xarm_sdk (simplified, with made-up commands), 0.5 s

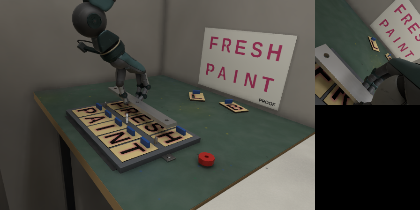R 287 -271 62, -7 -7 -100, 71 -70 0, 25, tips 15 27 124, 23 67 125, 6 67 125. Base. Camera -320 -415 285, 93 11 -36, 14 -99 5
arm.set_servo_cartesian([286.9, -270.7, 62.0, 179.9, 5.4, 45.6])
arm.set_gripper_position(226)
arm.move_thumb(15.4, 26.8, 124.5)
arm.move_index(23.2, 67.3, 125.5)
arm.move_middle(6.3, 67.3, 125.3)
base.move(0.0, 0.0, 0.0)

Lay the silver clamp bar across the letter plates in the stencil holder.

arm.set_servo_cartesian([246.1, -251.4, 57.2, 179.9, 8.2, 45.6])
arm.set_gripper_position(98)
arm.move_thumb(19.5, 65.4, 107.4)
arm.move_index(20.8, 46.3, 118.5)
arm.move_middle(5.3, 47.6, 116.2)
